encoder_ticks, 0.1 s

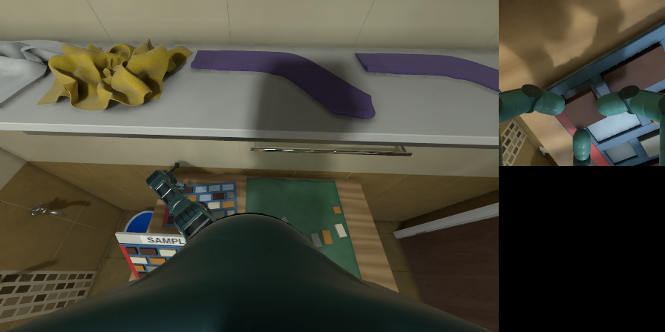R joints -48 35 48 -13 -44 -161, 463 395 29, 1 0 -100, -83 -56 -1, 36, tips 0 -27 136, 22 13 137, -23 13 136. Torso joints 752. Base. Head 0 57. Camera 100 0 833, 54 0 -84, 0 -100 0
1506,2446,2593,1906,1549,220,36,0,-27,136,22,13,137,-23,13,136,752,0,0,2048,2049,2700

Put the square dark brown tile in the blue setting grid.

1506,2450,2567,1900,1571,228,21,0,-21,133,18,7,134,-17,6,131,752,0,0,2048,2050,2700
